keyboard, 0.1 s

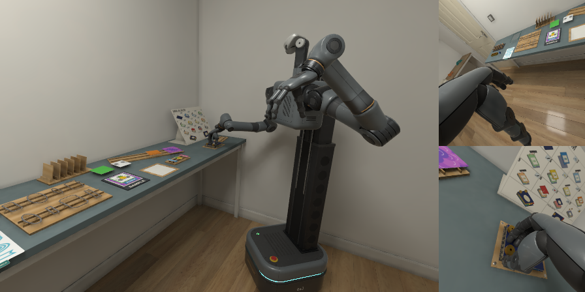R -31 421 1576, 0 100 0, -70 0 71, 29, tips 17 26 124, 26 71 125, 6 72 125, -13 40 67. L 214 81 691, 0 100 0, 97 0 25, 96, tips 17 13 122, 29 -106 123, 6 -107 125, -18 -107 121. Base. Camera 1257, 1 27 96, 100 -3 0

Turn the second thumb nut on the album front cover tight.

R> a1 r1 q8 x3 index 0 -1 1 middle 0 -2 0
